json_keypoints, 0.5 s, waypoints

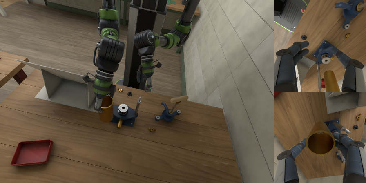R 613 -69 246, 0 0 -100, -99 12 0, 61, tips 0 -40 145, 12 38 146, -12 39 147. L 414 81 196, 8 5 -100, 84 54 9, 60, tips 0 39 145, 12 -38 146, -12 -38 147. Base. Camera 903 57 742, -62 0 -79, -18 97 14
{"right": {"points": [613.0, -68.8, 365.5, 653.2, -74.3, 245.5, 572.6, -64.4, 245.6], "thumb": [0.0, -39.7, 145.2], "index": [11.5, 38.2, 146.3], "middle": [-11.5, 39.0, 146.6]}, "left": {"points": [405.0, 75.8, 315.7, 448.0, 103.0, 199.9, 380.8, 59.6, 192.6], "thumb": [0.0, 39.4, 145.0], "index": [11.5, -37.9, 146.4], "middle": [-11.5, -38.4, 146.8]}, "base": [0.0, 0.0, 0.000]}

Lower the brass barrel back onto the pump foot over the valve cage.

{"right": {"points": [548.5, -1.9, 367.4, 580.6, -3.5, 247.1, 514.5, -0.5, 247.6], "thumb": [0.0, -12.7, 139.3], "index": [11.5, 15.7, 142.2], "middle": [-11.5, 16.4, 141.8]}, "left": {"points": [424.3, 210.3, 363.6, 480.0, 244.1, 255.1, 412.7, 203.4, 237.7], "thumb": [0.0, 39.6, 145.0], "index": [11.5, -38.7, 146.4], "middle": [-11.5, -38.8, 146.8]}, "base": [-0.2, 0.1, 0.000]}
